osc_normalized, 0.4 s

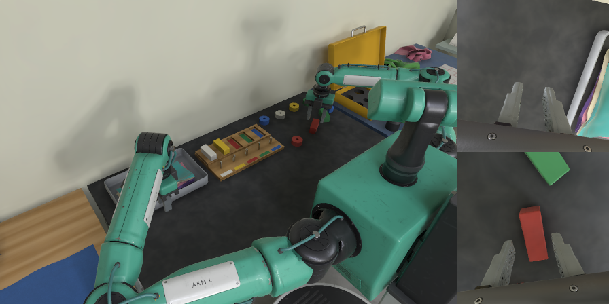R 580 -388 907, 1 1 -100, -86 -50 -1, 47. L 459 399 1015, 1 0 -100, 100 0 1, 26. Base. Camera -149 629 1748, 60 -45 -65, -60 -80 0

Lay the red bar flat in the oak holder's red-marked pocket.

[-0.006, 0.005, -0.140, -0.017, 0.000, -0.011, 0.14, 0.000, 0.000, 0.000, 0.000, 0.000, 0.000, 0.53, 0.000, 0.000, 0.000]
